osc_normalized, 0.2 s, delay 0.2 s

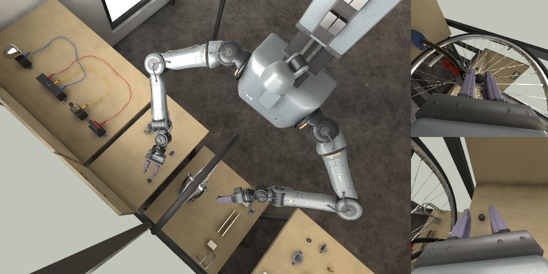R 610 -225 111, 79 23 -57, 28 -96 0, 42. L 475 149 174, 66 -58 -49, 45 -22 87, 23. Base. Camera 656 5 1458, -28 -10 -95, -65 75 11

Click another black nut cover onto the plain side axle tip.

[0.008, 0.004, -0.075, 0.000, 0.000, 0.000, 0.11, -0.014, -0.103, -0.092, -0.069, 0.044, 0.051, 1.00, 0.000, 0.000, 0.000]
